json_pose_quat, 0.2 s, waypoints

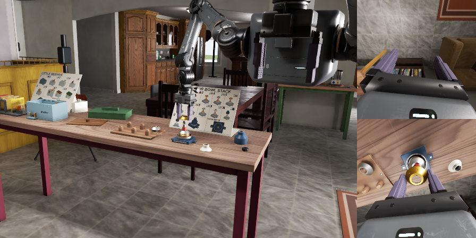R 4 -499 132, 0 0 -100, 0 100 0, 55. L 623 150 436, 0 0 -100, 0 100 0, 94. Base. Camera 1245 321 487, -80 -55 -24, -57 82 2
{"right": {"position": [0.004, -0.499, 0.132], "rotation": [0.000, 0.000, 1.000, 0.000], "gripper": 0.055}, "left": {"position": [0.623, 0.150, 0.436], "rotation": [0.000, 0.000, 1.000, 0.000], "gripper": 0.094}, "base": [0.000, 0.000, 0.000]}

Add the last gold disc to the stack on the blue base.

{"right": {"position": [0.004, -0.498, 0.132], "rotation": [0.000, 0.000, 1.000, 0.002], "gripper": 0.052}}
